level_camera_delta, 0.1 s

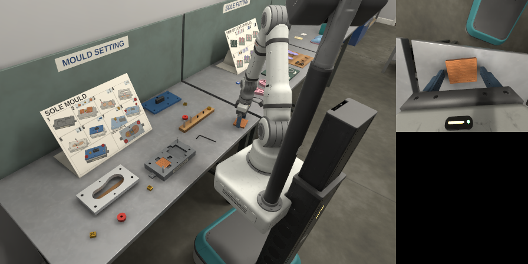R 286 865 1145, -1 100 0, -44 -1 -90, 86. Base. Camera 885, 4 64 77, 100 -6 0

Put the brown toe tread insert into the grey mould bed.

R500502500500500500500 B500500500
